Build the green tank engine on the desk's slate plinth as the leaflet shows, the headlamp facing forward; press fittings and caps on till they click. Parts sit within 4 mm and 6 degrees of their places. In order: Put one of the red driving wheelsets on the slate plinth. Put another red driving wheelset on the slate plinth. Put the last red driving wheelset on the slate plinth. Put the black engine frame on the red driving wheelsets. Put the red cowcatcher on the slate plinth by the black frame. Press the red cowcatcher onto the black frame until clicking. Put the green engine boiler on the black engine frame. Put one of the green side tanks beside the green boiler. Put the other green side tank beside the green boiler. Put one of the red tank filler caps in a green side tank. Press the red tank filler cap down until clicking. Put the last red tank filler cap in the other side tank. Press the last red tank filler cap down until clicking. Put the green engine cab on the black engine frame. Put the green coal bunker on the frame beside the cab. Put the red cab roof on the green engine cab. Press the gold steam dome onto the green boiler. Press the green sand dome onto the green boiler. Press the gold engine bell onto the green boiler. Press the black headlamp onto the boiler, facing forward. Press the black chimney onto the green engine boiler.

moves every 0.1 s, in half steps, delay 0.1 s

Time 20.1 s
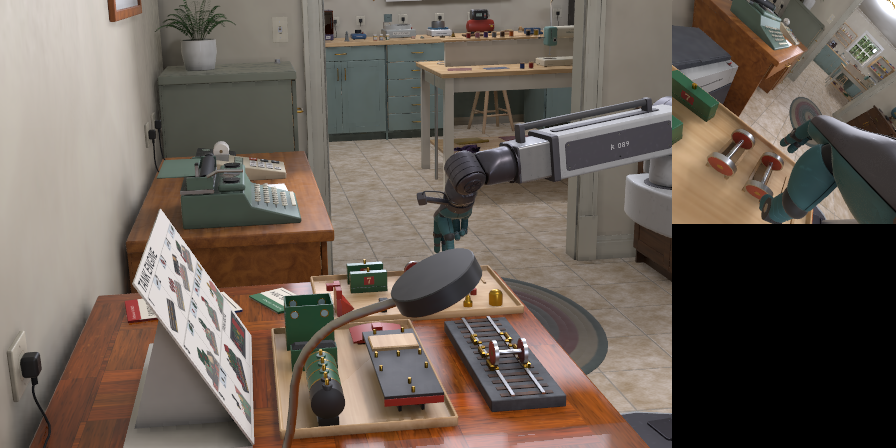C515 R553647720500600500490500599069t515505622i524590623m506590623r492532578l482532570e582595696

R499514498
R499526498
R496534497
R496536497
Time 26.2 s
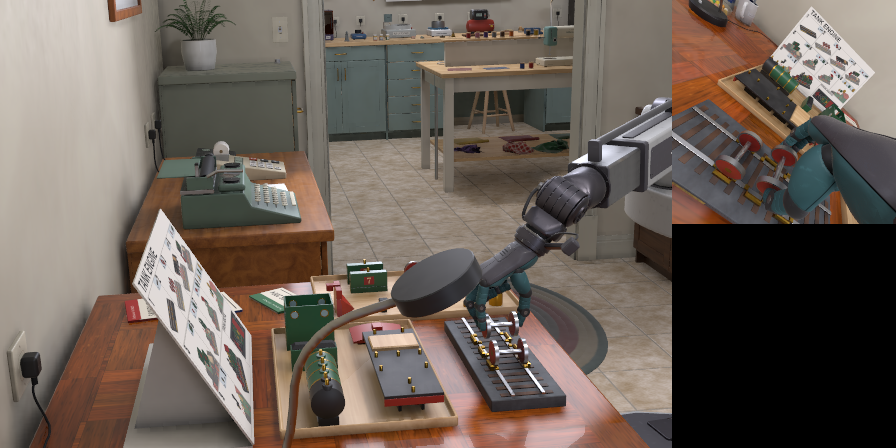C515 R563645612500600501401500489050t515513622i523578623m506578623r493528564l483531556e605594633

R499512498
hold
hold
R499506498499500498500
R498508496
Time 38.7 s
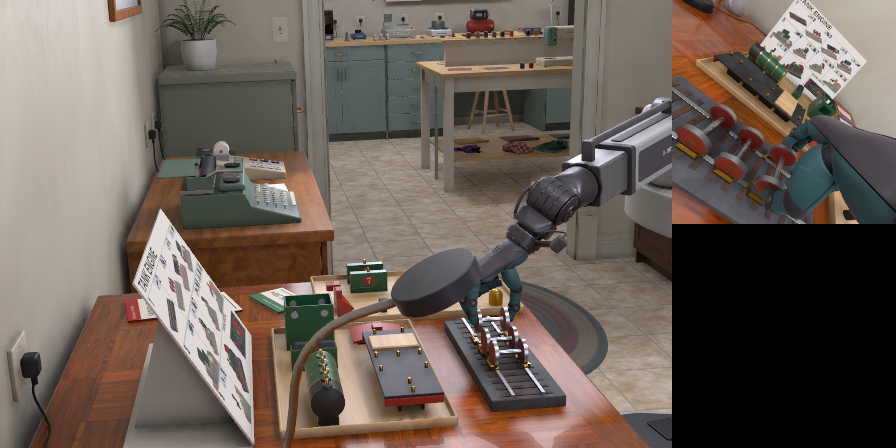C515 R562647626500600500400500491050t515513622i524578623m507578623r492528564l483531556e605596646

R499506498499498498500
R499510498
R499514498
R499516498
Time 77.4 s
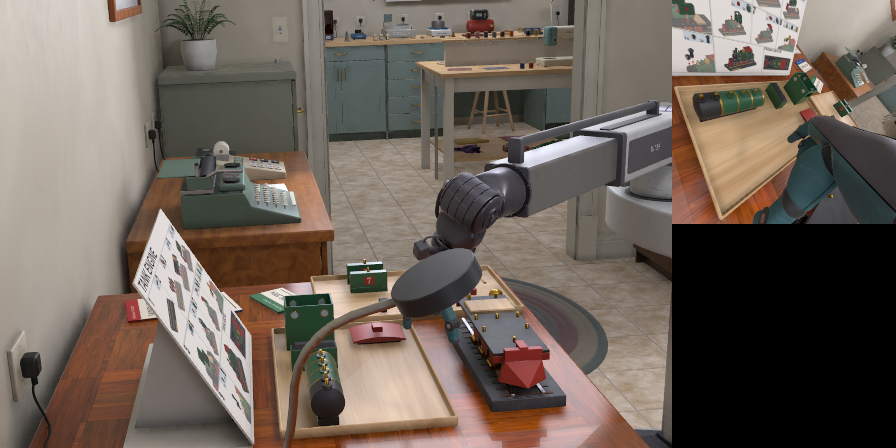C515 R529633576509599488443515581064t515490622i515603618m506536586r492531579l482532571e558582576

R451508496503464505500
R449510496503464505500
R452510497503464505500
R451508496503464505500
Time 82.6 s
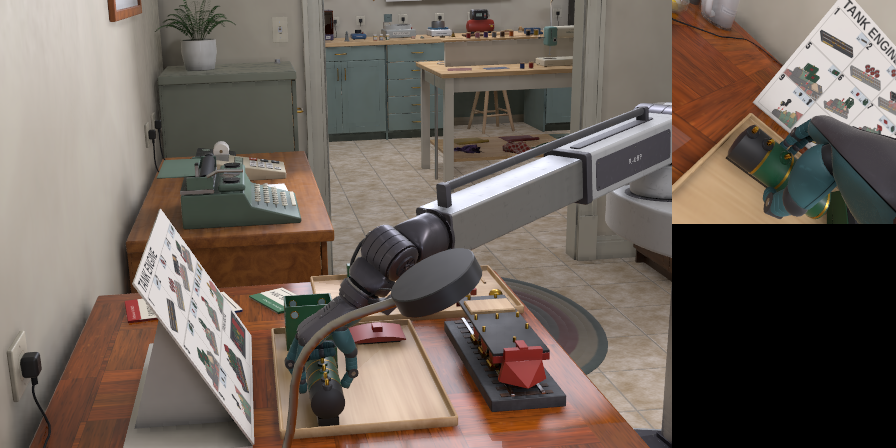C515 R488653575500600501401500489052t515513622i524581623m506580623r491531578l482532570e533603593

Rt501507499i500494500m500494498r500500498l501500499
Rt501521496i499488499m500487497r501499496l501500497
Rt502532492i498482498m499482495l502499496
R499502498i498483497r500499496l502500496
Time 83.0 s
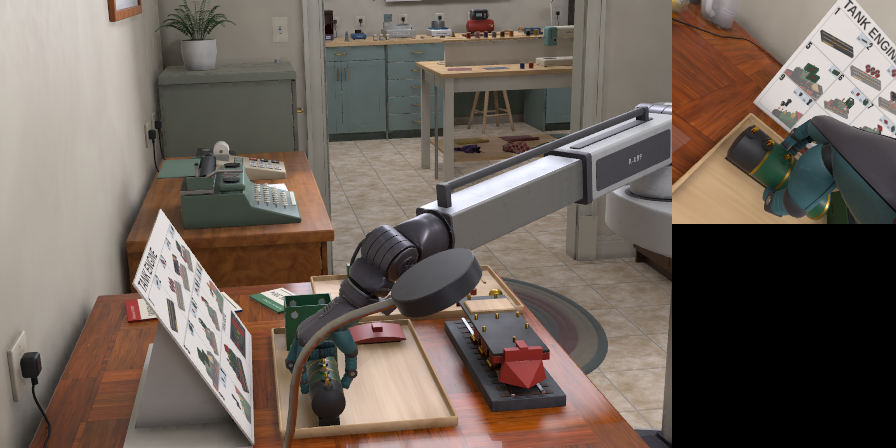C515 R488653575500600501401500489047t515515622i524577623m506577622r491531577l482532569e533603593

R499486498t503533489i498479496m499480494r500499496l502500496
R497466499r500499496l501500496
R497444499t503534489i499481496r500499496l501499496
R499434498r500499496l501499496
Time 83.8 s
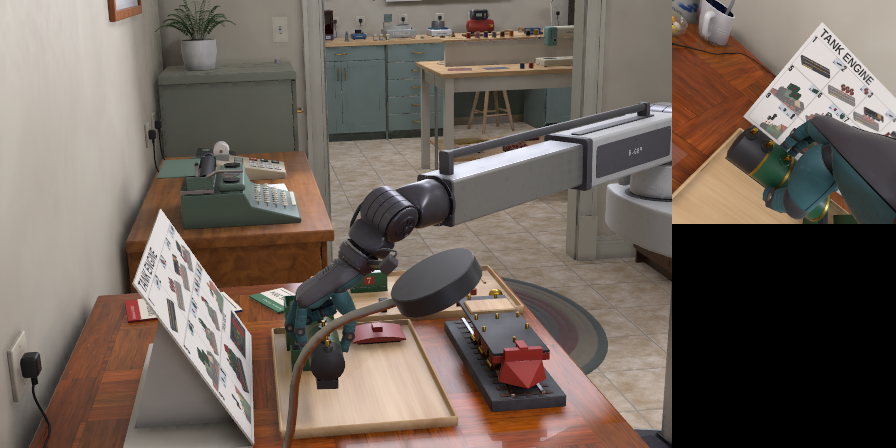C515 R488637575500600501401500489046t515514622i524575623m506575623r492528568l484531558e533588593

Rt502533489i498483497r500500497l500500499
hold
Rt502531490i499484497m500484495r500500497
Rt502530491 B495493500
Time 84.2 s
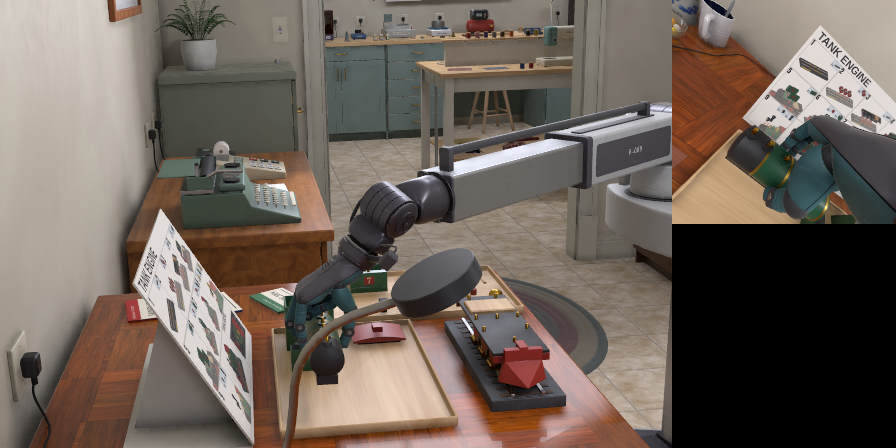C515 R488636575500600501401500489046t515515622i523575623m506575623r492528565l483531557e533588593

B487481500
B480470500
R500498504 B476465500
Rt502529492i498485498 B476467500
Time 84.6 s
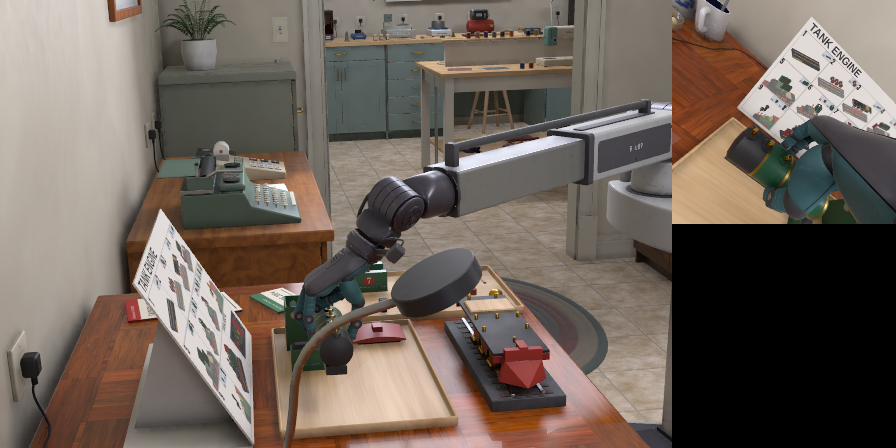C515 R492635585500600501401500489046t515515622i524575623m507575623r492528564l483531556e537587601

B482474500
B490486500
Rt502527493m499485496
Ri498486498m499486496
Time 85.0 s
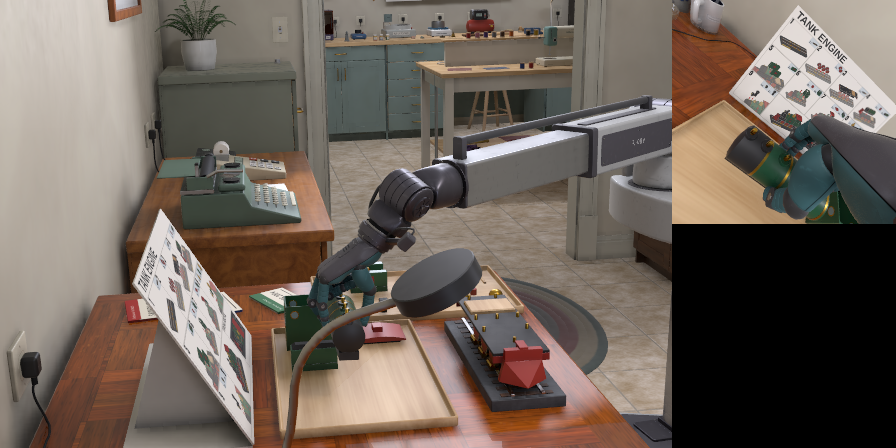C515 R496636596500600501401500489046t515514622i524575623m507575623r492528564l483531556e541588613

Rt502526493
hold
Rt502527493i499485498m499485496
Rt502529491i499484497
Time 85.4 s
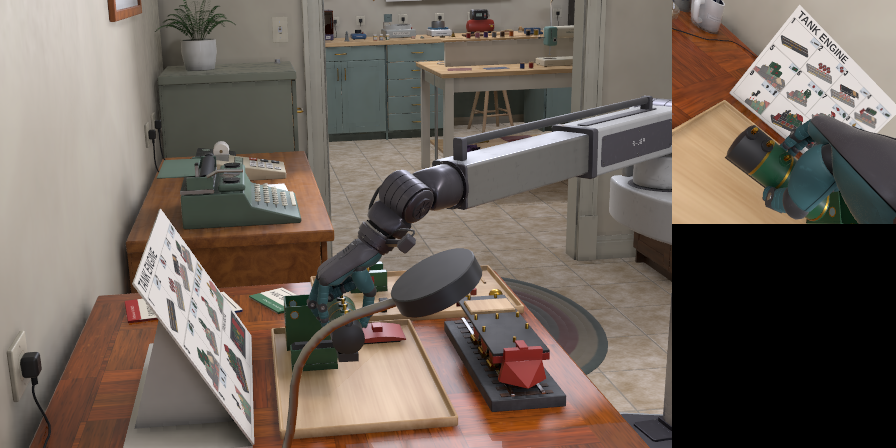C515 R496636595500600501401500489046t516514622i523576623m506575623r492528564l483531556e541588613

hold
hold
Rt502531491i498483497m500483495
Rt502532490i498482497m500482494
R513500498
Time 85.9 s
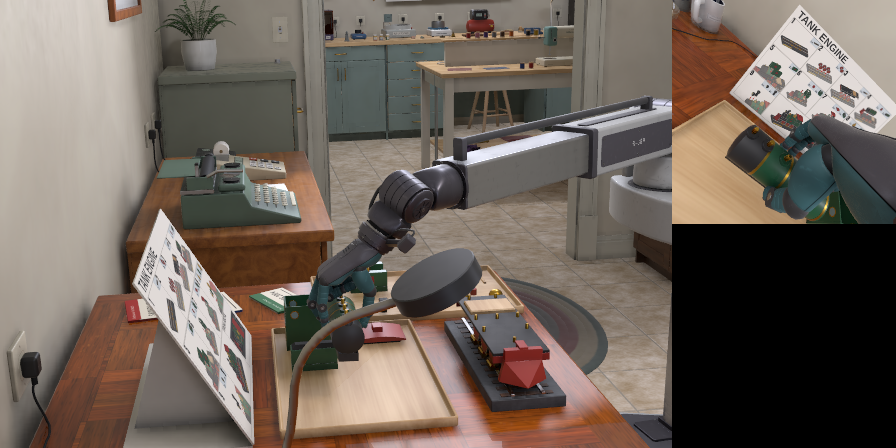C515 R496636595500600501401500489046t516515622i524576623m506576623r492528564l483531556e541588613

R532494502
R556490505
R578486508
R591484508502500499500
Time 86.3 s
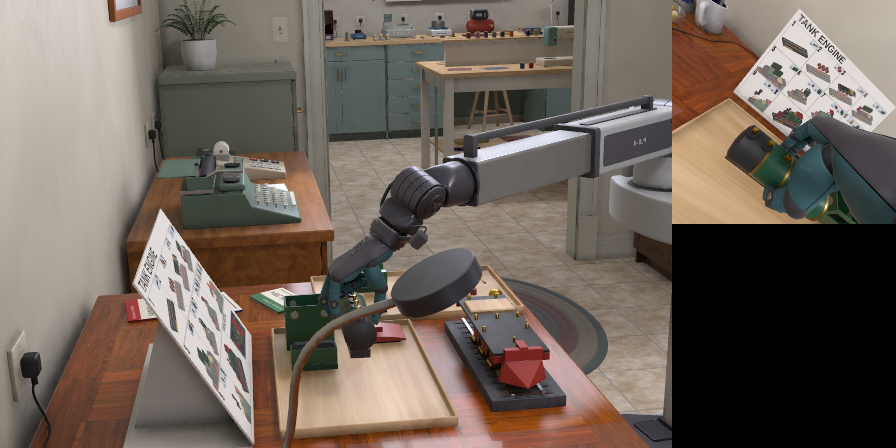C515 R501635596500600501401500489046t516515622i524575623m507575623r492528564l483531556e548586615

R597482510t501531491i499483497m499483495
R598484509501500497500
R599484511
R598484509t502529491i498484497m499484495
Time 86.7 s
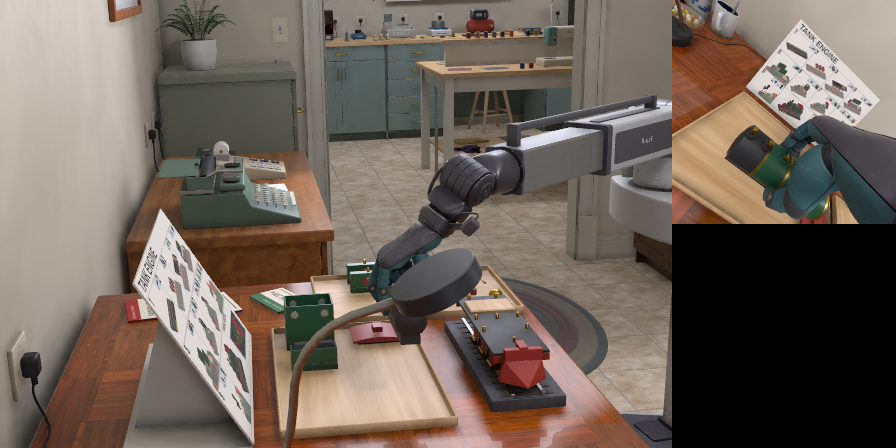C515 R521630598500600501401500489046t515514622i524575623m507575623r492528564l483531556e567583618

R599486511503500496500
R600488508
R600492508
R589500509
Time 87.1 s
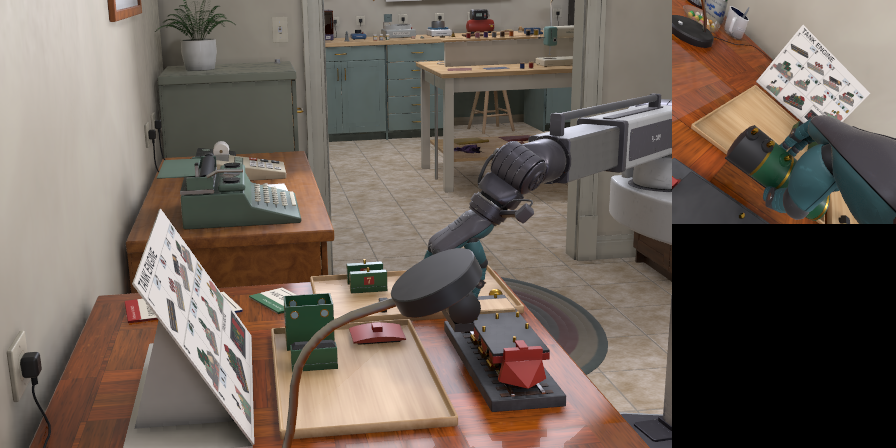C515 R545626601501600502401501489046t515515622i524575623m506575623r492528564l483531556e587579622

R575508507
R555516504
R534524501
R515520499
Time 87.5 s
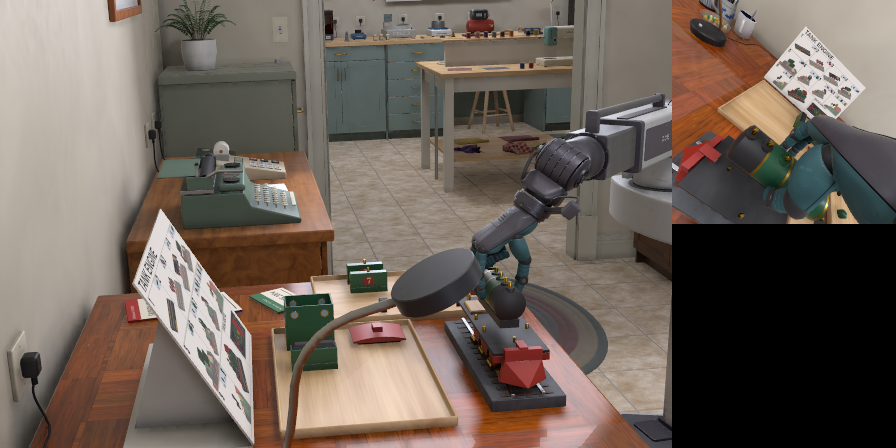C515 R562627603501600502401501489046t515515622i524575623m506575623r492528564l483531556e602580625

R504510498
hold
hold
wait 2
R499500498
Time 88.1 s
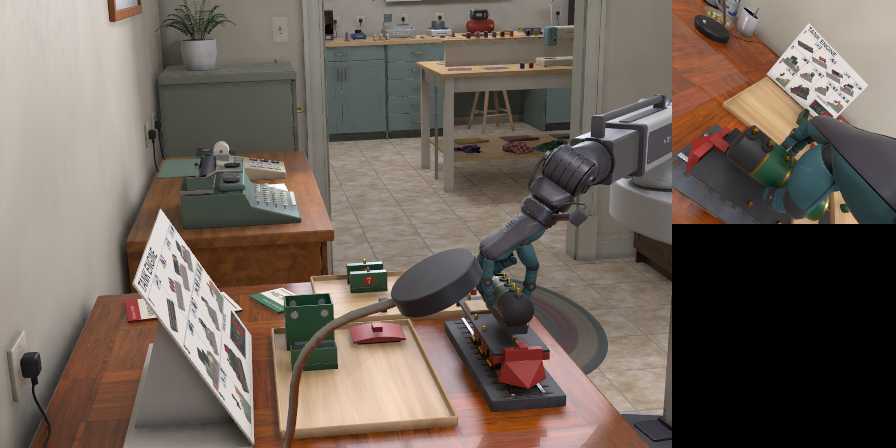C515 R564629603502600502401502489046t515515622i524575623m506575623r492528564l483531556e604582625

hold
hold
R499506498502502499500
R497508499
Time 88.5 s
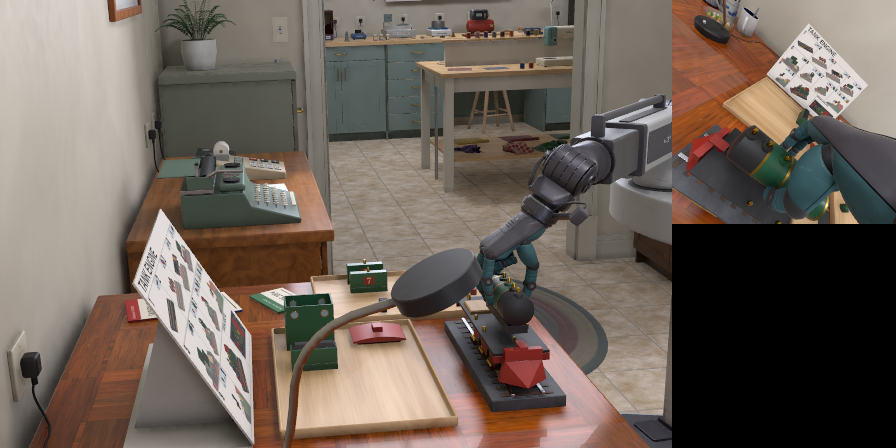C515 R564629603502600502401502490046t515515622i524575623m506575623r492528564l483531556e604581625

R497512499502502499500
R499512498
R498512496
R498510496
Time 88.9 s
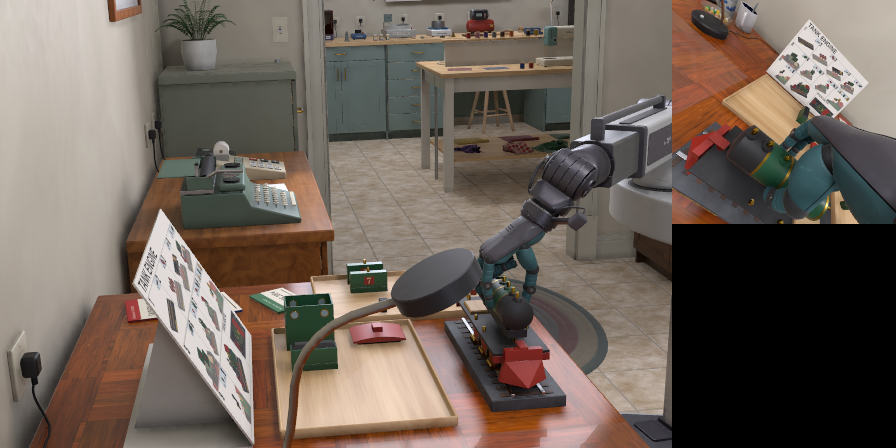C515 R564631603502600503400502491046t515515622i524575623m506575623r492528564l483531556e603583624

R499510498
R499510498
hold
hold
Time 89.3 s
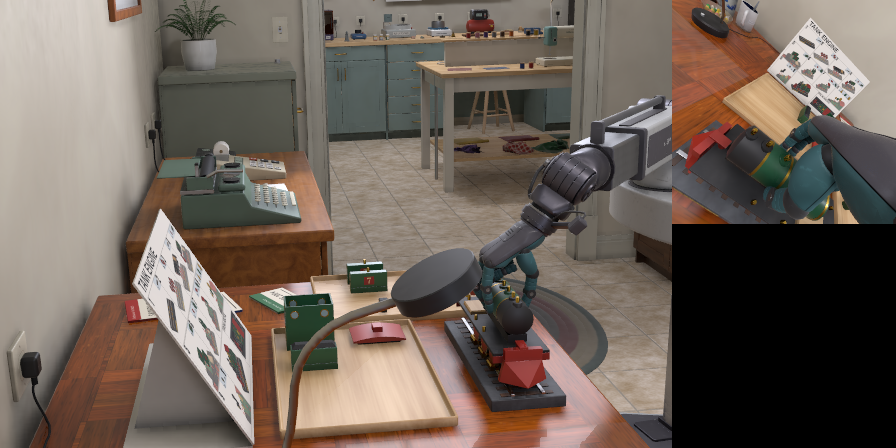C515 R564633603502600503400502491046t515515622i524575623m506575623r492528564l483531556e603584624

hold
R499504498
R499508498
R499510498
R499508498t503530491
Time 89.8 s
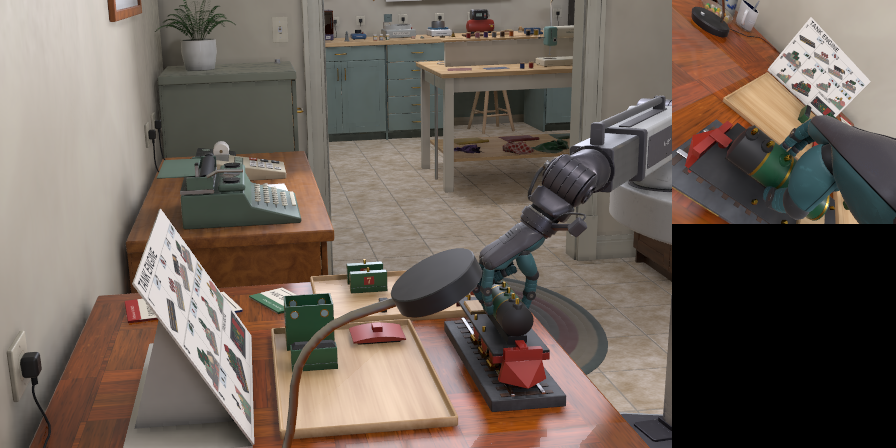C515 R564634603502600503400502491046t515515622i524575623m506575623r492528564l483531556e603585624

hold
R498504496
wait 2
R499504498t502523495i499488499m500488497
Rt501508499i500496500m500496499r500500499
Rt500499500i500501500m500501500r500501500
Rr499500500
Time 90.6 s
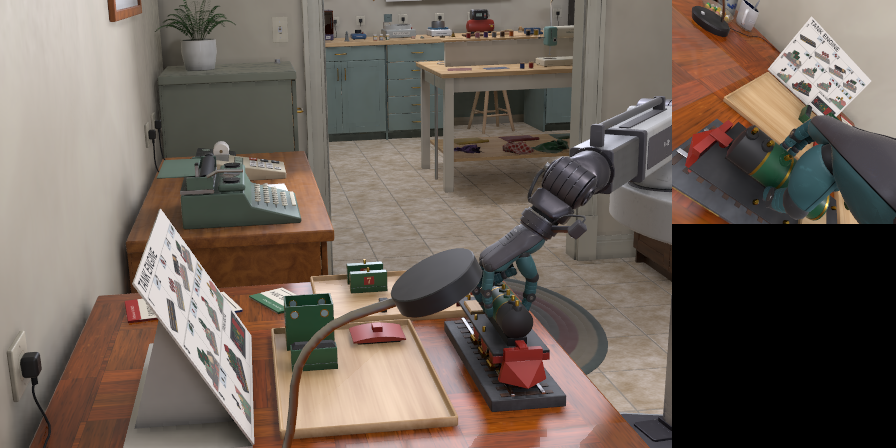C515 R564634603502600503400502491047t515514623i524576623m506576623r492528564l483531556e603586624

Rt500499500m500501500r500500499
Ri500501500r500500499
Rt500497500i500503500m500503500
Rt500495499i500507500m500507500r500500503l500500503
Rt500494499i500509500m500509500r500499505l499500508
Rt500494500i500510500m500510500r499502509l499500506
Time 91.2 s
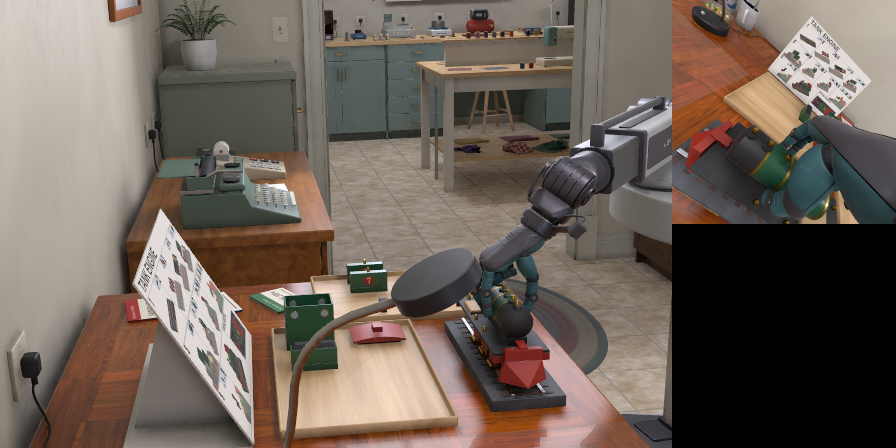C515 R564634603502600503400502491056t515510622i524581623m506581623r492528565l483531557e603586624

Rt500493500i500510499m500510500l500501509
Rt500491500i500510498m500510500r499501504l500501506
Rt500490500i500510498m500511500r500502504l500502506
Rt500490500i500510497m500511500r500501503l500501502
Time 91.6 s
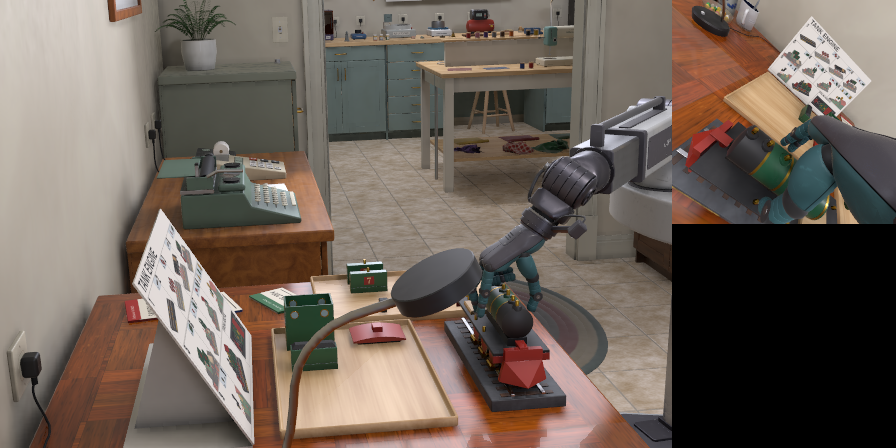C515 R564634603502600503400502491074t515503622i524592622m506592623r492530574l482531565e603586624

Rt500492500m500508500l500501502
Rl500501502
hold
hold
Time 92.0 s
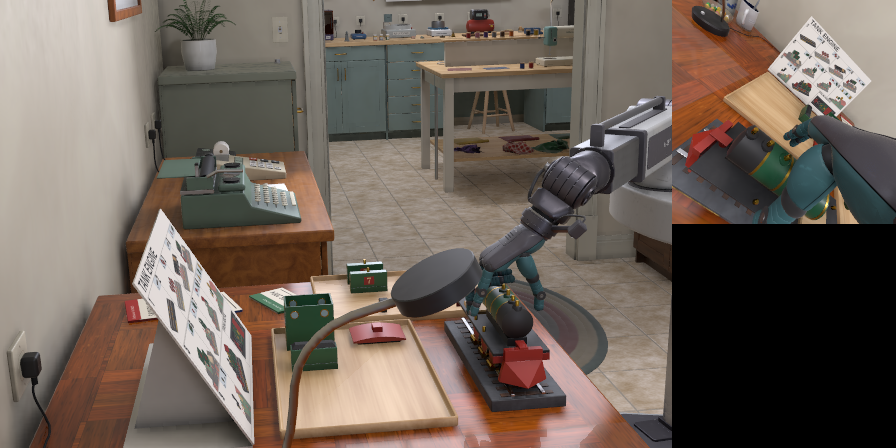C515 R564634603502600503400502491093t515490622i524603619m507604623r492531578l482533570e603586624

Rl500500501
Rr499501500
R499500498
R499482498
R497460499
R494444505r500499500
R488438517
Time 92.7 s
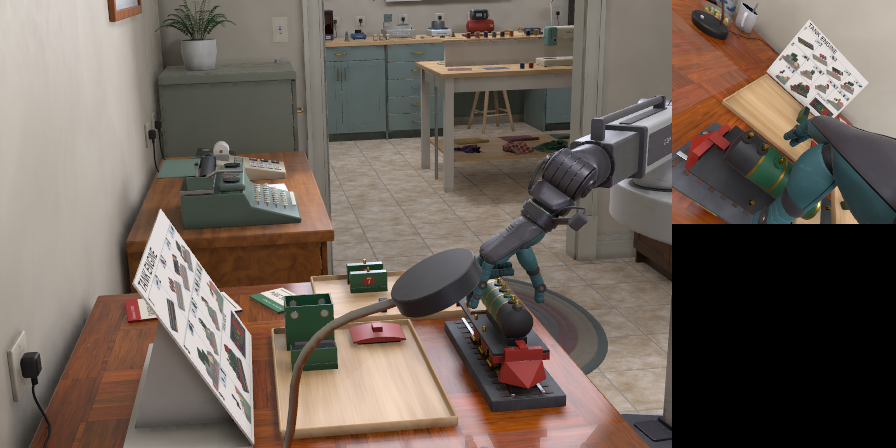C515 R564631603502600503400502491093t515490622i524603619m507604623r491532578l481532570e603582625

R476452541
R463472565
R453494586
R450510592
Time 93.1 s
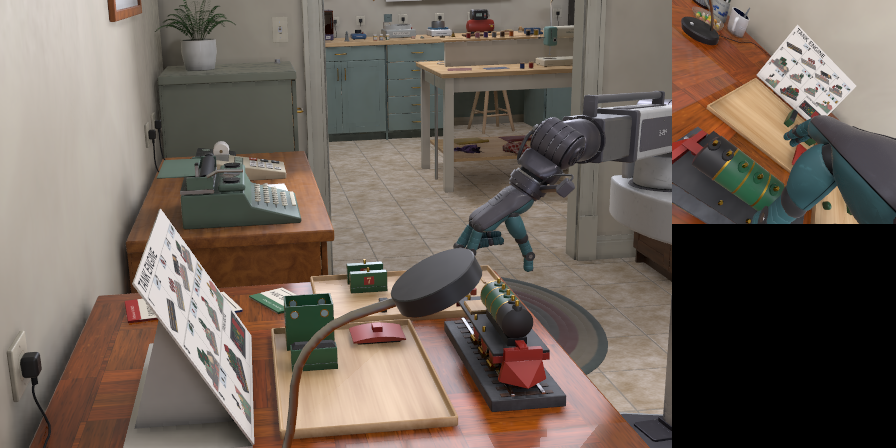C515 R559619612502600503400503491093t515490622i524603619m507604623r491531579l481532570e600572632

R449522595501500502500
R449528595499500503500
R449530595
R448530593
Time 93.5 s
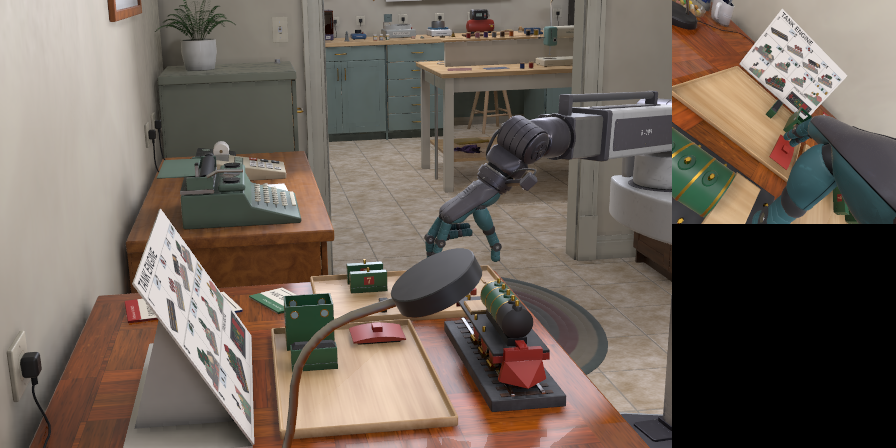C515 R550621630502600502400502491093t515490622i524603619m507604623r491531579l481532570e592575651

R448530593
R448530593
R450530592
R451532594
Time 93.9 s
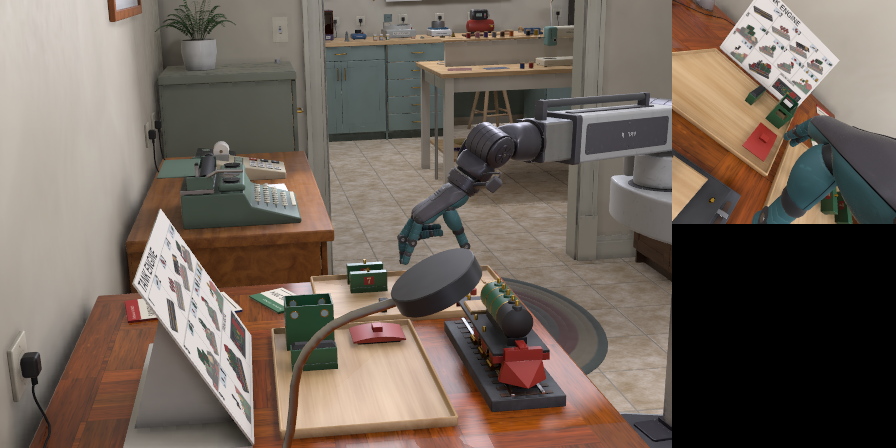C515 R538627654502600502400502491093t515490622i524603619m507604623r491531579l481532570e584579668

R449532595
R448530593501500502500
R448530593
R450530592
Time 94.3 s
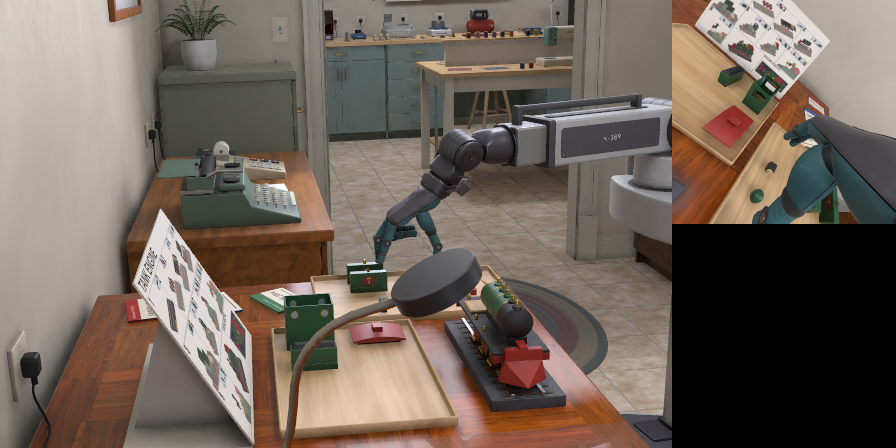C515 R529633672502600501400502490093t515490622i524603619m507604623r491531579l481532570e576584686

R451530594
R450530592498500501500
R453528584
R461524573501502502500
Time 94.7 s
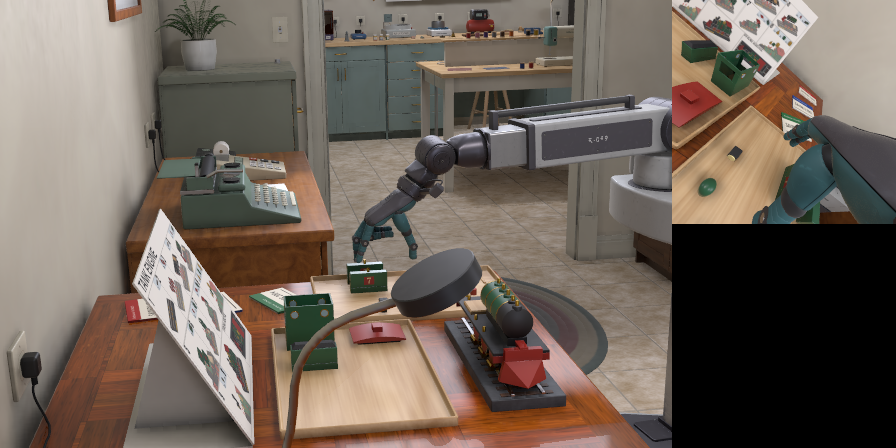C515 R517639695501600500401501490093t515490622i524603619m507604623r491531579l481532570e567589703

R470520555
R479514538
R488508517
hold
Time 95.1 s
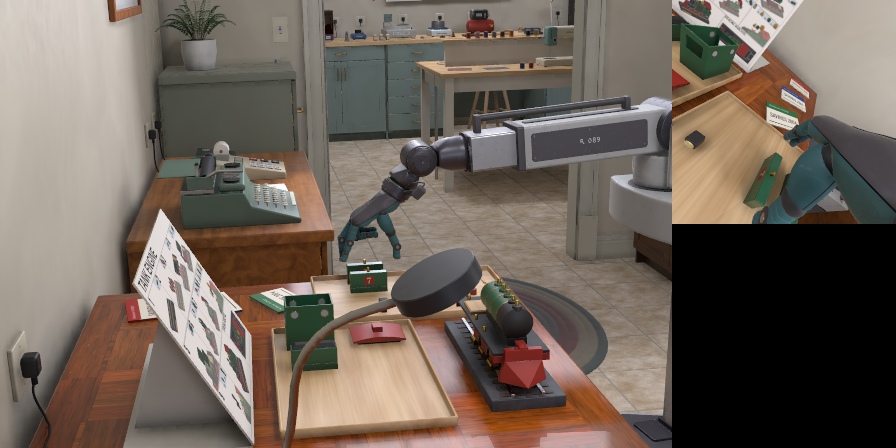C515 R511643707501600500400501491093t515490622i524603619m507604623r491531579l481532570e561592713

R498504496
hold
hold
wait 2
Ri498500500m499487500
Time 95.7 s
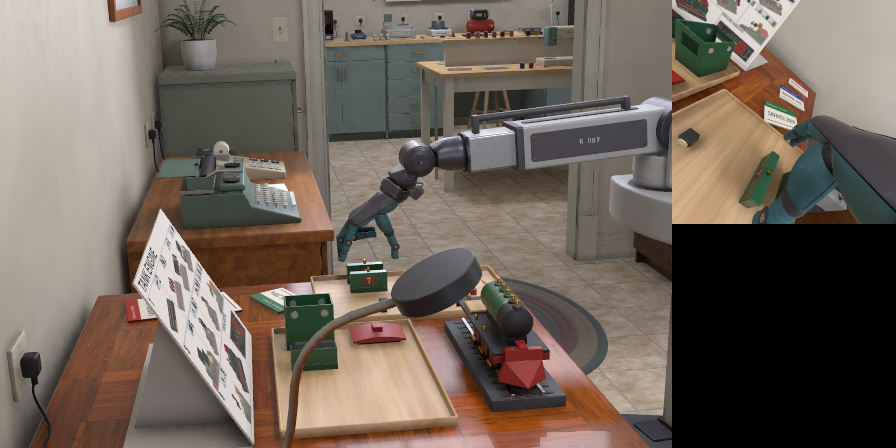C515 R510643709500600501400501491093t515490622i524603619m507604623r491531579l481532570e561592713

Ri495500500m498464494
Ri493500499m499443478
Ri494500499m500450471
Rm502469471
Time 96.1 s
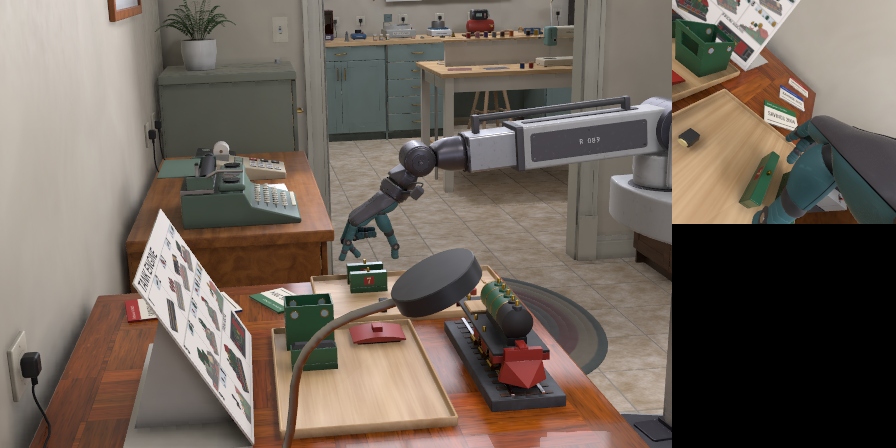C515 R510643709500600501400501491076t515490622i518603619m504557612r491531579l481532570e561592713

hold
Rm501495490
hold
R499510498t500502500
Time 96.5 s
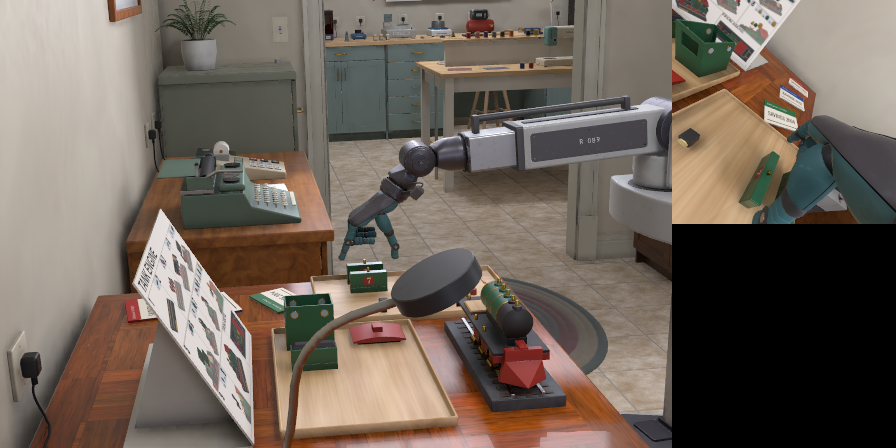C515 R510643709500600501400501491066t515490622i516603619m506538589r491531579l481532570e561592713

R496520497t500510502i500492503m500499498r501500498l501500499
R496532497499498498500t500501500i500499500m499500500r500500499l501500500
R498542496t500506501i500495502m499500500r500500499
R499542498500500500500t500498499i500502499m500500501
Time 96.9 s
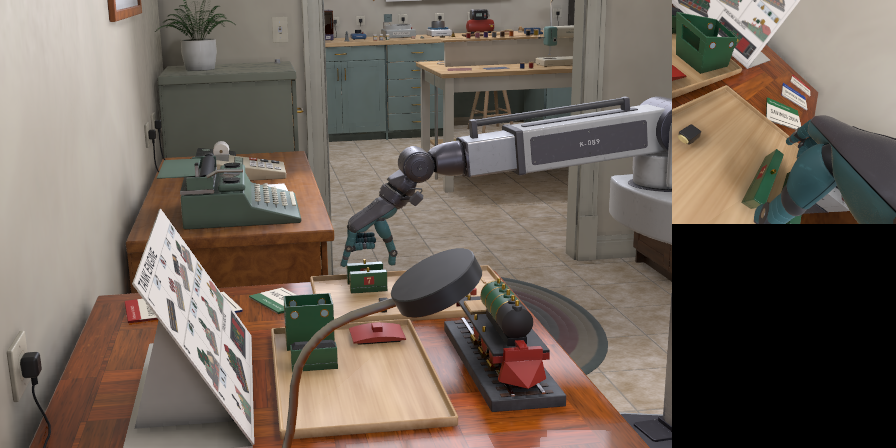C515 R510647709501600500401501490058t515494623i516600620m506536586r491531578l482532570e560595714

R499530498l500500501
R499520498
R498512496
R498508496
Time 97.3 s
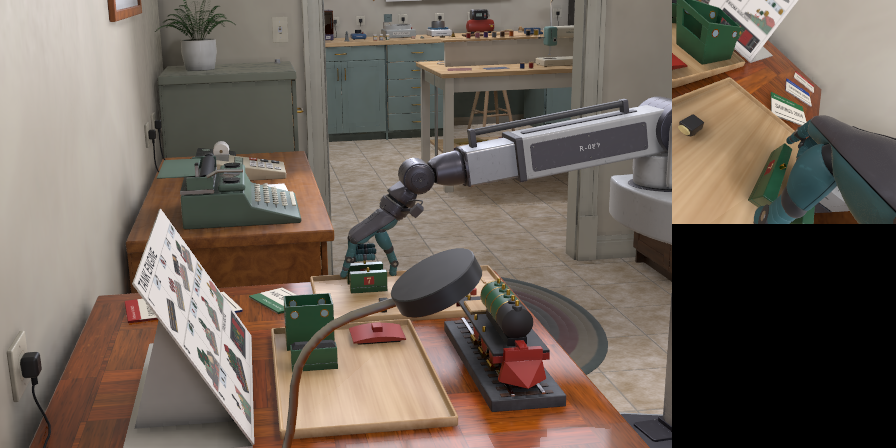C515 R510653709501600500400501490060t515494622i516601619m506536587r491531578l482532570e560600714

R499506498
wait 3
Rt500503500i500497501
Rt500506500i500494502
Rt500509500i499491502
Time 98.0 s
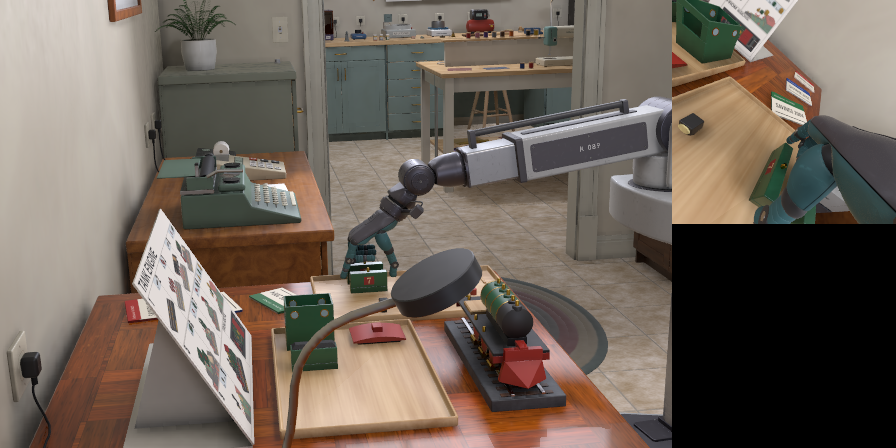C515 R510653709501600500400501490059t515494622i516600620m506536587r491531578l481532570e560600714

Rt500511500i499490502
Rt500502500i500498500
Rt500508501i500493502m500499497r500499497l501500499
Rt500515501i501485502m500498496r500499496l502499496
